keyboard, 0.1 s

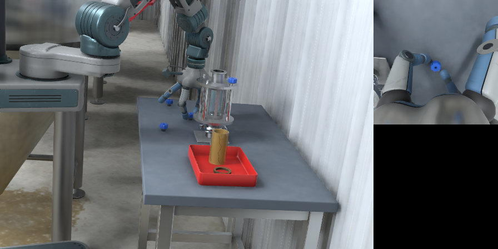R 68 552 1817, 0 100 0, 55 0 84, 40, tips 0 -29 157, 124 0 138, 0 30 157, -124 0 139. Camera 577, 3 31 95, 100 -10 0

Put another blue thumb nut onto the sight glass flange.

> x6 thumb 0 6 0 middle 0 -5 0
